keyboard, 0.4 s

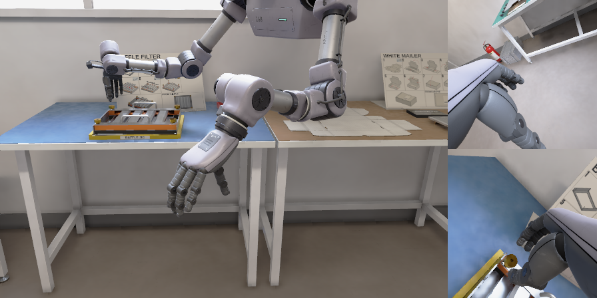R -487 334 1560, 0 100 -1, -29 0 96, 40, tips 15 19 124, 23 75 126, 5 74 125, -13 74 121, -34 75 110. L -44 340 652, 0 100 0, 84 0 54, 96, tips 15 12 123, 26 -105 124, 5 -106 125, -16 -106 122, -40 -102 103. Base. Camera 1225, 0 34 94, 100 -1 0

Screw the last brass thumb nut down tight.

R> d2 r26 s49 x1
